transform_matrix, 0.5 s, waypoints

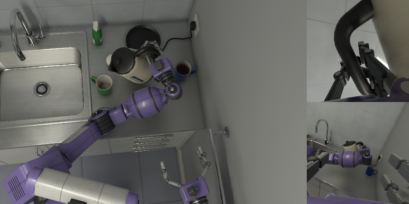R 461 -147 384, 53 84 -11, 85 -53 8, 128. L 805 255 245, 44 90 0, -82 40 -42, 16. Camera 181 -110 1621, 29 13 -95, 61 -78 8
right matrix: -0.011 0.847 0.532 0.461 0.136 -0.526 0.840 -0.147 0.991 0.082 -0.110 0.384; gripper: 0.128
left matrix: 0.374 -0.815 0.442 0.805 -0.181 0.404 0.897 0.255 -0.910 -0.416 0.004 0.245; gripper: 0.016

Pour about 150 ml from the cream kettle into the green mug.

right matrix: -0.012 0.846 0.533 0.460 0.136 -0.527 0.839 -0.147 0.991 0.082 -0.109 0.384
left matrix: 0.592 -0.677 0.437 0.781 -0.294 0.324 0.899 0.266 -0.751 -0.661 -0.007 0.258; gripper: 0.000
